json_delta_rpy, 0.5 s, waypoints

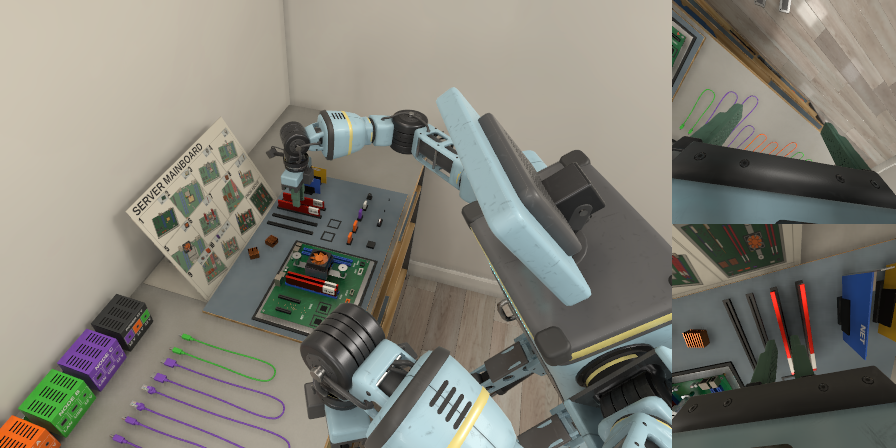R 500 -566 64, 0 0 -100, -49 -87 0, 20. L 526 199 299, 0 0 -100, 0 100 0, 110. Base. Camera 585 462 947, -14 -71 -69, -98 18 0

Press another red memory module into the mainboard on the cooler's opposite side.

{"right": {"position": {"x": -0.1, "y": -0.8, "z": -19.9}, "rotation": {"roll": 0.1, "pitch": 0.5, "yaw": 0.0}}, "left": {"position": {"x": -0.1, "y": 0.1, "z": 0.2}}, "base": {"forward": -0.1, "left": -0.1, "turn_left": 0.0}}
